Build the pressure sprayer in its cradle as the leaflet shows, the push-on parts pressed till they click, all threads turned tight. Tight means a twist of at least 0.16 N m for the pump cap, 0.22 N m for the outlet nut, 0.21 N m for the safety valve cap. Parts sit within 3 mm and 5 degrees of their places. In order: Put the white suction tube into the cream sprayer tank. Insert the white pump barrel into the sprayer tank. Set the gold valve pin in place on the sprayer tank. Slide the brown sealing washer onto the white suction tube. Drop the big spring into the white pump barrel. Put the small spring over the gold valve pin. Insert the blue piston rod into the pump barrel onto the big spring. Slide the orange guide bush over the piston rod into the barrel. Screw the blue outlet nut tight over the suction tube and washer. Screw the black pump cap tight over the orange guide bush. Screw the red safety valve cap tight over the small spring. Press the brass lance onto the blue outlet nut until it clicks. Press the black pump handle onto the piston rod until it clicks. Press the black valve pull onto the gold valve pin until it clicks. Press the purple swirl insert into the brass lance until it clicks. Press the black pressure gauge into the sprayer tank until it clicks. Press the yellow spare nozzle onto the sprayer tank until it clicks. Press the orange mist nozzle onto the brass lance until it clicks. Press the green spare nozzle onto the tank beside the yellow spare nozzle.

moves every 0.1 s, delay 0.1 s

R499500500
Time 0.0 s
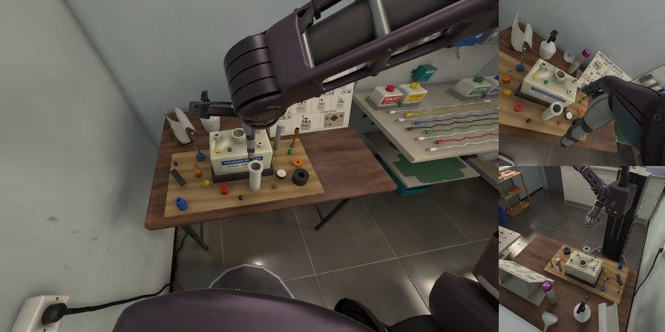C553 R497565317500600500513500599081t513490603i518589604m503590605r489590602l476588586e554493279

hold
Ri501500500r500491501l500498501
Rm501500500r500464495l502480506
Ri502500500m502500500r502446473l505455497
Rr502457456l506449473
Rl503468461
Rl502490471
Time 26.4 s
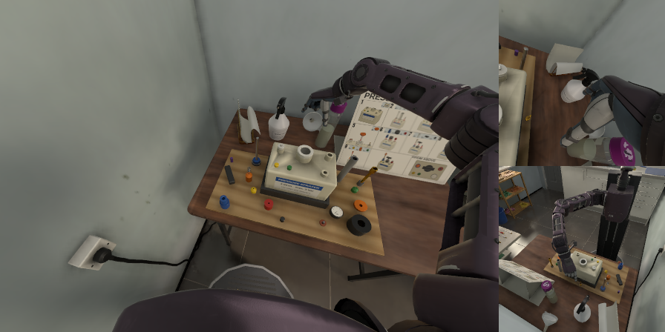C553 R550592372500600500440500580059t513489603i513586605m505536563r492534555l482533550e582542291

B497461563
B497469550
B497479535
B499491516
hold
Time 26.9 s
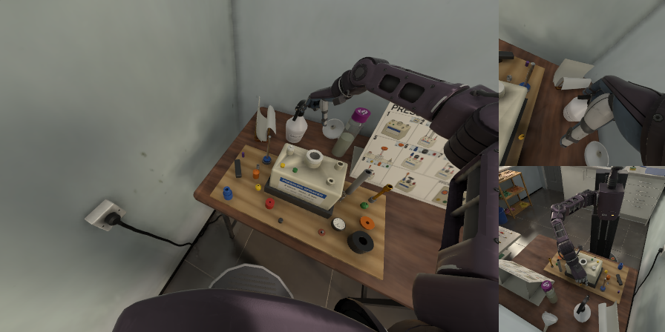C553 R549592372500600500440500580059t513489603i513586605m505536563r492534555l482533550e580541291

hold
hold
hold
hold
hold
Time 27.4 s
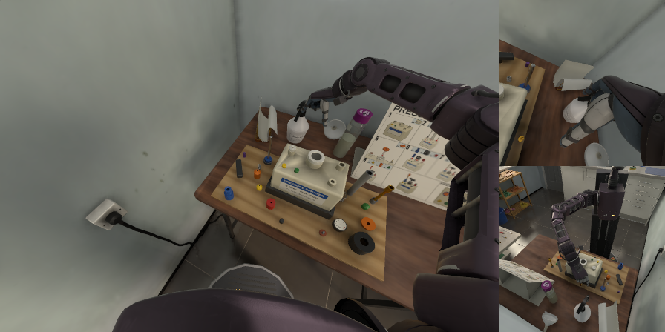C553 R549592372500600500440500580059t513489603i513586605m505536563r492534555l482533550e582541291

hold
R501511488498495502500t500505501i499496500
R504524477495491504500t500512501i499488500
R506537469493487506500t500514501
R505542471493486507500t500513500
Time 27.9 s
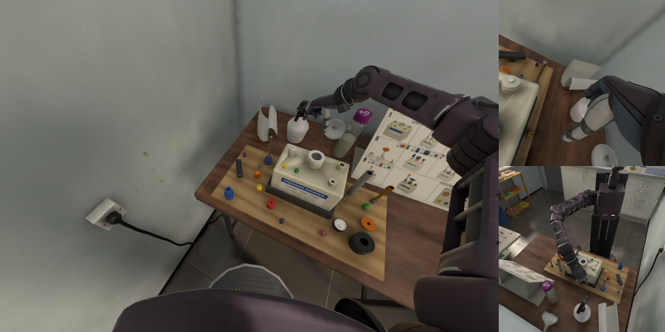C553 R551600365496600495433501574043t513500605i512574606m505536563r492534555l482533550e586547288

R503547475492485507500t500512500i500492499
R502550481492485507500t500513500i500488500
R501546489493486507500t500512500i500488500e481532512
R501540494494488506500t500510500i500489500
R500523498497493503500t500508500i500495500
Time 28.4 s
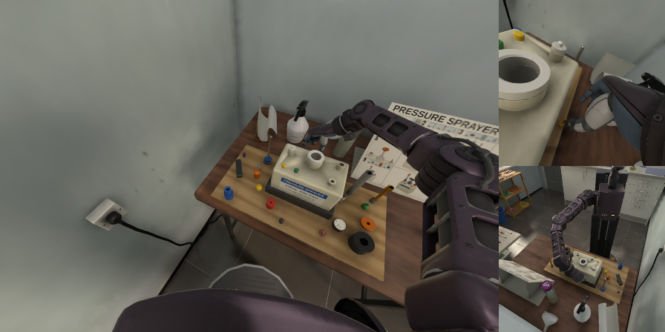C553 R552620357488598482418500557020t513516605i512562605m505536563r492534555l482533550e583561289

Rt500502500i500496500
R499500499t500503500
Rt500504499i501494499m500500499
Rt500501500i500499500
R499505499t500508498i501492498r500500499l500500499
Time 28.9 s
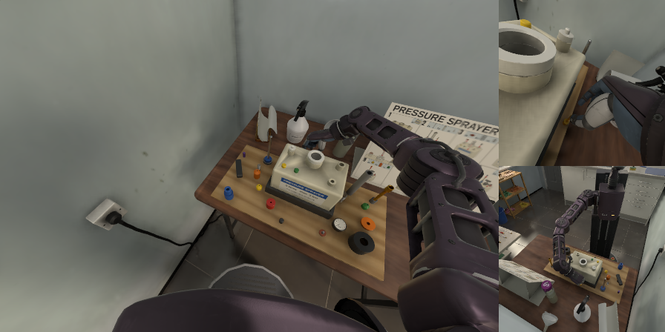C553 R552625357487597480416500554010t513523604i513555605m505536562r492534555l482533550e579565292

R499515499t500499500i500502500r500499500l501500500
R500524499m500500501l500500501
R499525500i499504501r500500501l500500501
R499519499
R499510499
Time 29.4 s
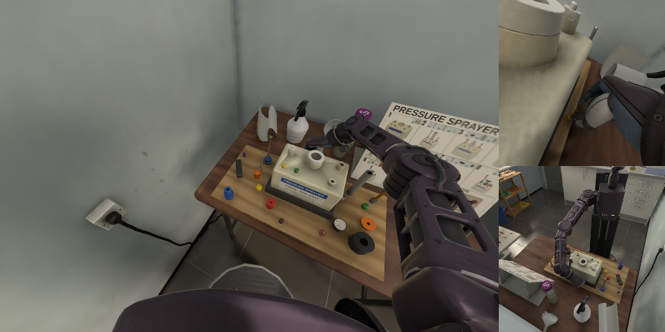C553 R552634357487597480416500554011t513522604i513556605m505536563r492534556l482533550e574571293

hold
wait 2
Rt500505500i500495500
R499498499500500499500
Ri501495500
Rt500503500i501495500
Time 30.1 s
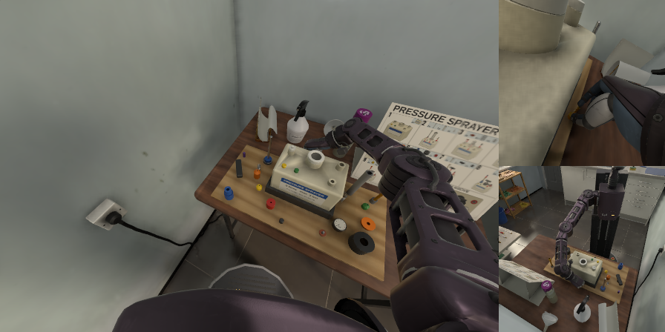C553 R552635357487597480416500554006t513526604i513553605m505536563r492534556l482533550e574571293

Rt500503500i501495500
Rt500503500i500496500
Rt500503500
Rt500501500i500497499r500500499
Rt500505499i501493498m500500498r500500498l500500498
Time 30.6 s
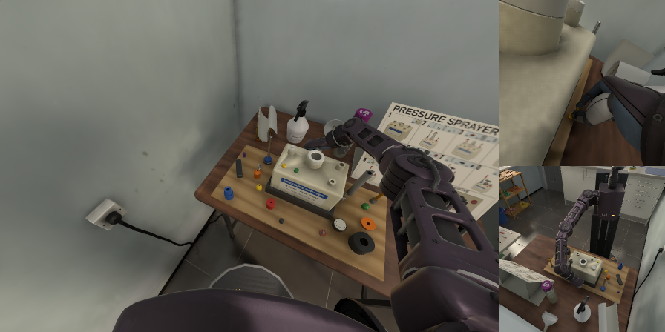C553 R552635357488597480416501554000t513530604i514547606m505536563r492534556l482533550e574571293

Rm500500497r500500497l501500498
Rt500505498l501500498
R499498499t501506498m500500497r500500498l501500498
R498489499m500500497r500500498l500500498
R499478499r500500498l500500498
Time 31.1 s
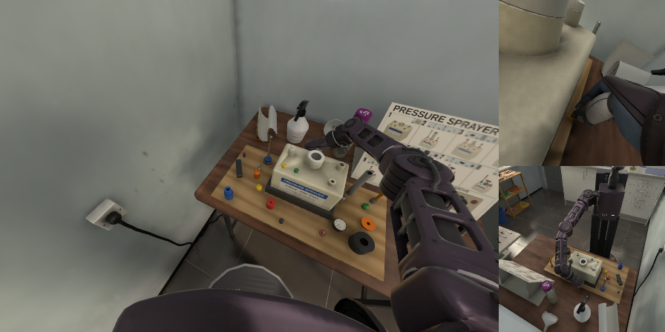C553 R552635356488597480416501554000t513531604i514545605m505536559r492534553l483533548e575570292

R499465499m500500498r500501498
R499459499e515475496
R498455499e514473496
R498455499e511474497
R499455499e509476496
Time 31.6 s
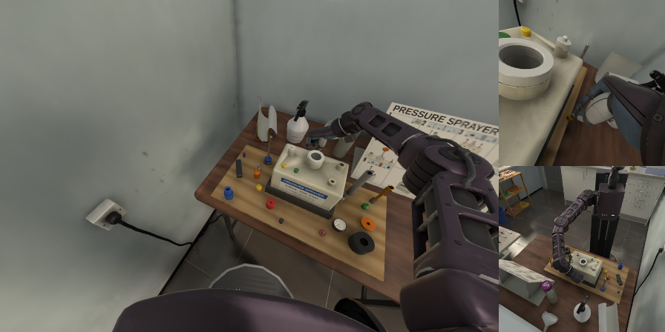C553 R552617357488597480416501554000t513531604i514545605m505536556r492535550l482533546e582559290

R499454499e507476497
R501454496e509477494
R502456492e511479492
R507461484e516479487
R511466477e521481480
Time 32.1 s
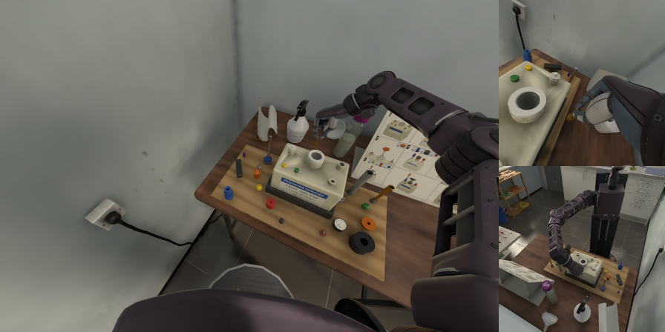C553 R553596355488597480416501554000t513531604i514545605m505536556r492535550l482533546e587548287

R516476469
R518486464
R520495461
R520500461
R517507466
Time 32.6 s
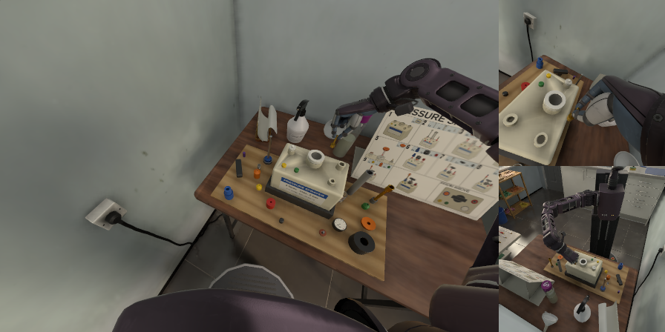C553 R560588341488597480416501554000t513531604i514545605m505536556r492535550l482533546e598544274

R513512473
R507510484
hold
R499500499
hold
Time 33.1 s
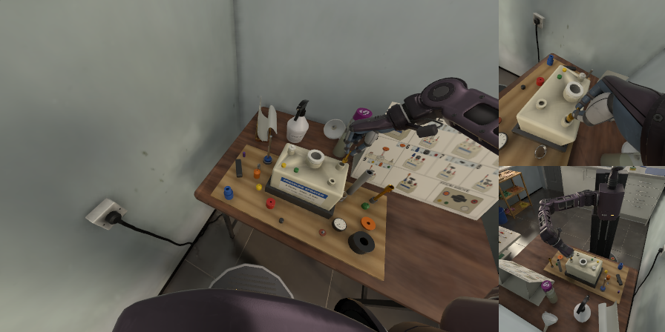C553 R566591331488597480416500554000t513531604i514545605m505536556r492535550l482533546e604546264

hold
R499501499501500501500
R500503498503501503500
R500504498504501504500
R500504499503501503500
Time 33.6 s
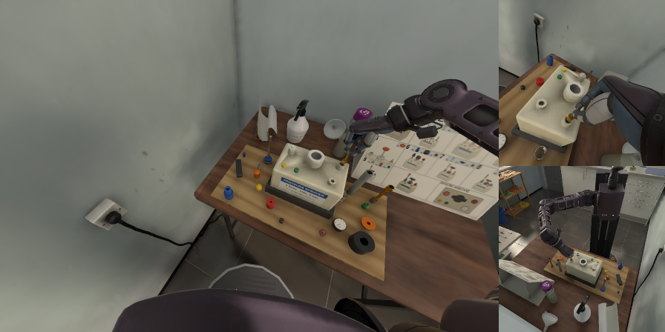C553 R566592330486597481416499554000t513531604i514545605m505536556r492535550l482533546e604547263

R499505499
R499506500
R499506500
R499506500
R499506499
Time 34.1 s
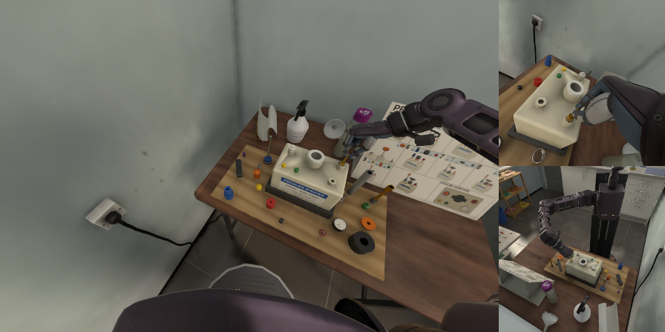C553 R566595330483597484417495555000t513531604i514545605m505536556r492535550l482533546e605549262

R499506499
R499505499
R499505500
R499506500
R499506499
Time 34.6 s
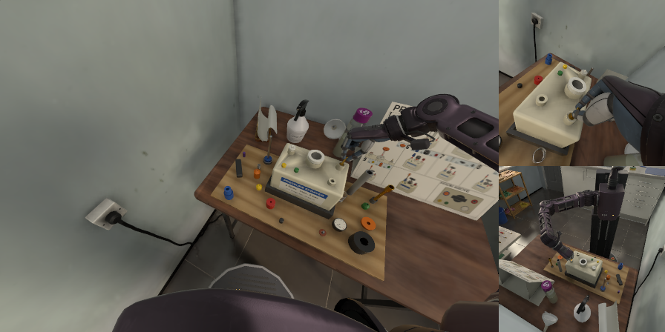C553 R566598330483597484417495555000t513531604i514545605m505536556r492535550l482533546e605550262

R499505499
hold
hold
hold
Rt500502499i500497499
Rt500501500i500499500
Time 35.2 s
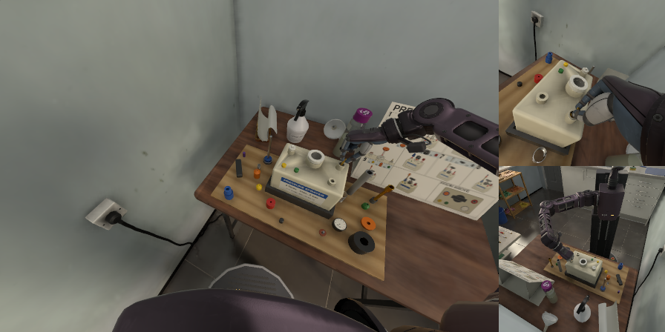C553 R566600330483597484417495555000t513531604i514545605m505536556r492535550l482533546e605551262

Rt500498500i500502500
R498498498t500496500i499504500
R496488492501500499500t500489500i499513499m500500502r500500501l500500501e504492492
R494479486502500498500t500485500i499518500m500500504r500499502l500500502e506489485
R495482487t500489500i500514500m500500504r500499503e505492487
R497491493i500507500m500501503l500500502e502497495
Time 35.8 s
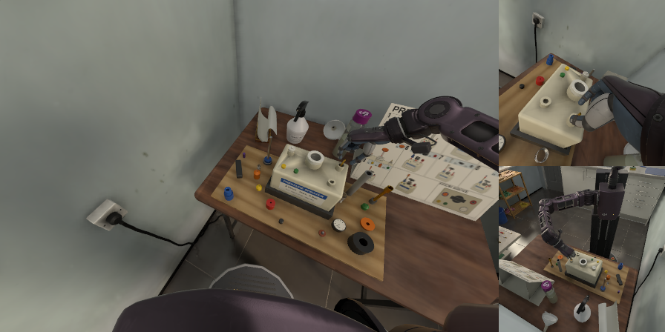C553 R565595327485598486417495555019t513517604i513562605m505536560r492534552l482533548e606549258

Rm500500502r500500502
Rl500500502
Rm500500501r500500502
hold
hold
Rt500497501i500504501m500500504
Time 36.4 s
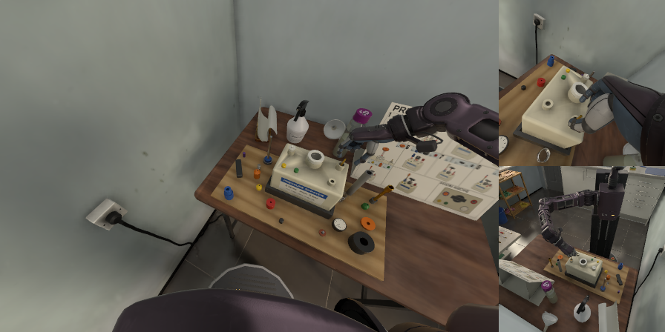C553 R565594327485598485416495555022t513515604i513563605m505537562r492534555l482533550e606548258

Rt500489502i502513502m499504519
Rt500481501i504520501m499521536
Rt500479498i506520498m500541536
Rt500485497i505513497m501544523
Rm501532507
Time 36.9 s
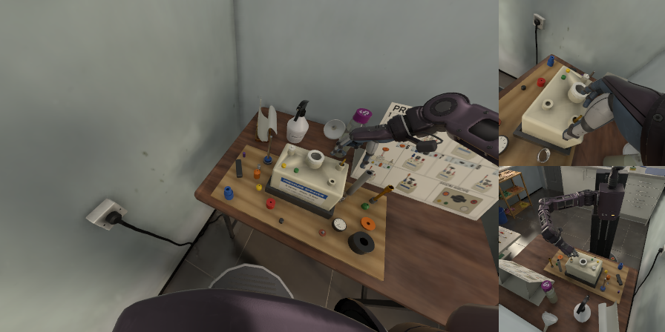C553 R565594327485598485416495555067t513495605i518585605m504564602r492534555l482533550e606548258

Rm501518500
Rm500508500
hold
R498500497t500507501i500495501m500494500
R494505485502499499500t500517502i500484502m500488500
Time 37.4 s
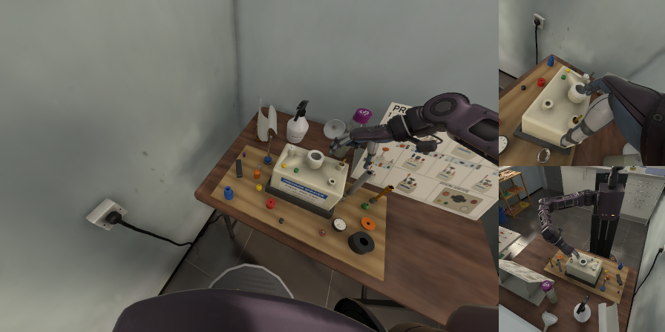C553 R565594327485598485416495555081t513490603i519589604m505589605r492534555l482533550e606548258

R489512469503499497500t500516501i500484501m500489500
R486517455504498496500t500513500i500488500m500488500
R484519448504498496500t500511500i500490500m500488500
R483521446505498496500t500507500i500495500m500488500
R483524448504498496500t500506500i500495500m500495500
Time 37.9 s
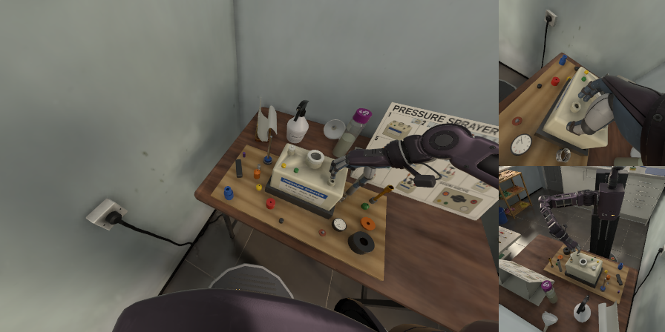C553 R559602307491599492415497552043t513512605i519568606m505568605r492534555l482533550e611550241

R484531454504498496500t500499500i500499500m500498500
R486539461504498495500t500504500i500497500m500499500r500500499l500500499
R489547471504498495500t500501500m500497500r499500500l501500500
R492552479504498496500t500504500
R495551488503499497500t500500499l500500501
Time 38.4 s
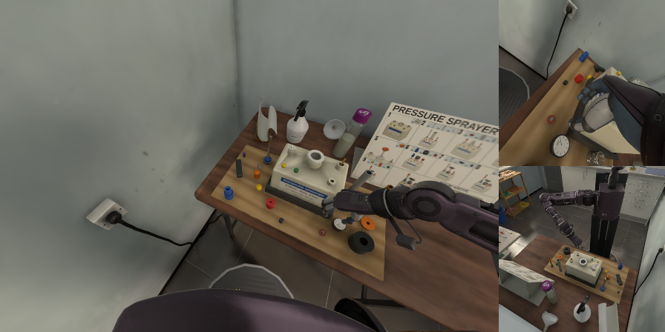C553 R554622290499600499413500550036t513515605i519564605m505564605r491533555l482533550e612554231

R497544494t500499500
R498528498t500499500
hold
hold
hold
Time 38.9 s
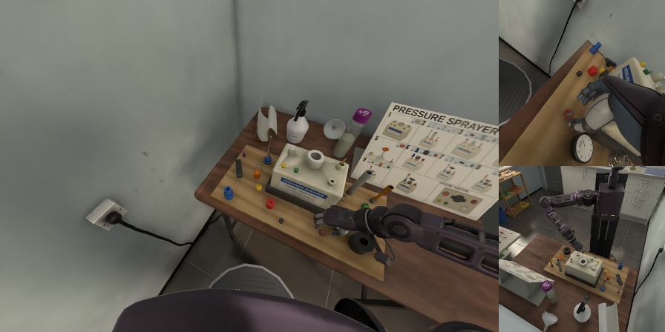C553 R553634288500600500413500549036t513515604i519564605m505564605r491533555l482533550e611557235

hold
hold
R500500501
hold
R499500501
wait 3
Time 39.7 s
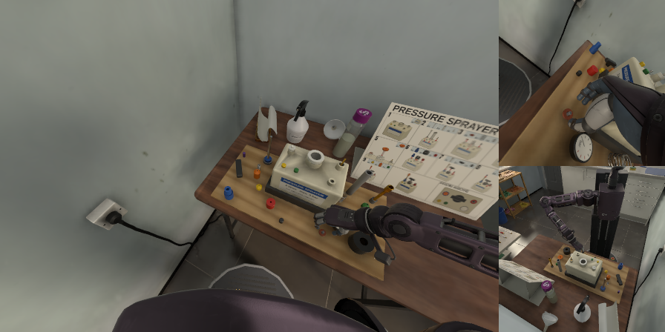C553 R553634289500600500413500549036t513515604i519564605m505564605r491533555l482533550e611557235

R499510500
R499519500e500502510
R499524499
R500519500
R499513500
hold
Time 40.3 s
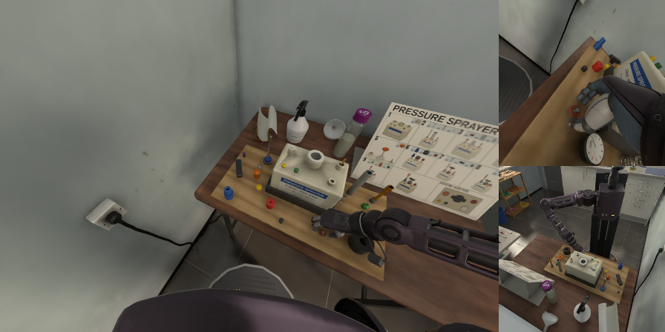C553 R554641288500600500413500549036t513515604i519564605m505564605r491533555l482533550e611558239

hold
hold
R499499499t500505500i501495500m500495500
hold
Rt500505500i500495500m500495500
R499499500t500504500i500494500m500495500
